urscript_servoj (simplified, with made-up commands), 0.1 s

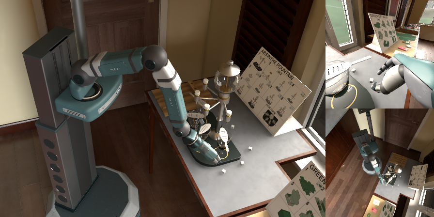R joints -5 58 107 -32 49, 657 90 100, 28 48 -83, 85 -53 -2, 16, tips 15 24 124, 16 69 125, 6 43 74. Torso joints 706. Base. Camera 837 -1051 1415, -27 69 -67, 92 40 4
servoj([-0.0916, 1.0095, 1.8636, -0.5615, 0.8623])
rq_move(211)
set_thumb([0.015, 0.024, 0.124])
set_index([0.016, 0.069, 0.125])
set_middle([0.006, 0.043, 0.074])
set_torso([0.706])
set_base([0.000, 0.000, 0.0000])

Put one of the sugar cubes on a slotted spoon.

servoj([-0.0767, 1.1097, 1.7592, -0.5745, 0.8662])
rq_move(208)
set_thumb([0.015, 0.023, 0.124])
set_index([0.015, 0.069, 0.125])
set_base([0.000, 0.000, 0.0005])
